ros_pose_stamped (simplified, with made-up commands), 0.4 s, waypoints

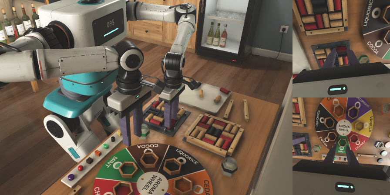R 400 -300 167, 0 0 -100, -17 -99 0, 40. L 421 -32 45, 0 0 -100, -9 -100 0, 44. Base. Camera 688 -773 668, -38 75 -55, 89 45 -1
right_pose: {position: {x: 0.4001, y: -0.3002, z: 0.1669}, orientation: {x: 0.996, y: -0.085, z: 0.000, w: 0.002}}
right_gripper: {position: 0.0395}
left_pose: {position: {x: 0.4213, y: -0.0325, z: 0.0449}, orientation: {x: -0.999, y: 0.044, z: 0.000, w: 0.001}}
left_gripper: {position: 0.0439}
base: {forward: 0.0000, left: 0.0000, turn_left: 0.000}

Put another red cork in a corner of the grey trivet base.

right_pose: {position: {x: 0.4003, y: -0.3001, z: 0.1667}, orientation: {x: 0.996, y: -0.085, z: 0.000, w: 0.002}}
left_pose: {position: {x: 0.4213, y: -0.0325, z: 0.0244}, orientation: {x: -0.999, y: 0.044, z: 0.000, w: 0.000}}
left_gripper: {position: 0.0369}
